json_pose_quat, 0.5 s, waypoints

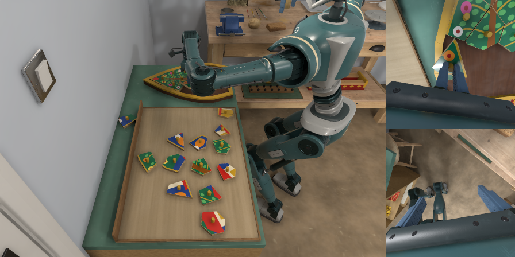R 356 -323 290, 0 0 -100, 0 -100 0, 110. L 460 301 94, -1 0 -100, 35 -94 0, 11. Base. Camera -256 1040 801, 49 -51 -71, -73 -69 0
{"right": {"position": [0.356, -0.323, 0.290], "rotation": [0.001, 1.000, 0.000, 0.000], "gripper": 0.110}, "left": {"position": [0.460, 0.301, 0.094], "rotation": [0.001, -0.984, -0.180, 0.002], "gripper": 0.011}, "base": [0.000, 0.000, 0.000]}

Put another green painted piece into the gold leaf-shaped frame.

{"right": {"rotation": [0.000, 1.000, 0.000, 0.000]}, "left": {"position": [0.576, 0.169, 0.089], "rotation": [0.001, -0.966, -0.257, -0.006], "gripper": 0.000}}
